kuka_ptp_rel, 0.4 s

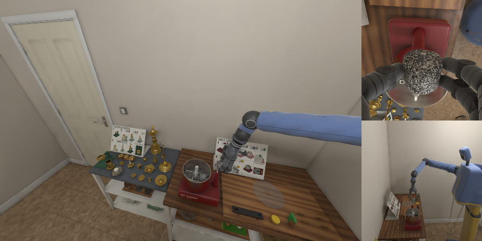R joints 98 32 -107 106 -63 9 -21, 732 -42 1128, -3 24 -97, -100 -9 1, 50, tips 0 -36 176, 15 37 178, -15 36 178. Torso joints 918. Base. Camera 144 25 1759, 82 30 -50, 34 -94 -1

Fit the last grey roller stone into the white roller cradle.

PTP_REL {A1 -0.08, A2 -8.15, A3 2.34, A4 -2.75, A5 -0.78, A6 0.03, A7 5.83}
GRIP(35.0)
